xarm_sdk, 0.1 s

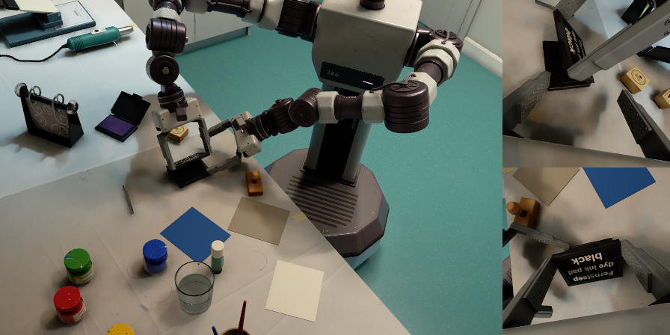R 558 -316 825, 30 44 -85, 83 -56 0, 97. L 495 -291 792, 38 -76 -53, -84 -52 14, 104. Camera 1373 65 1755, -66 -18 -73, -33 94 7
right.set_servo_cartesian([557.5, -315.8, 825.2, 179.8, -31.9, 56.1])
right.set_gripper_position(794)
left.set_servo_cartesian([494.5, -290.7, 792.4, 165.4, -56.5, -46.0])
left.set_gripper_position(847)

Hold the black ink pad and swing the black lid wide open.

right.set_servo_cartesian([555.2, -318.6, 825.8, 179.7, -35.5, 56.1])
right.set_gripper_position(769)
left.set_servo_cartesian([493.9, -290.8, 787.0, 165.3, -56.1, -46.0])
left.set_gripper_position(849)
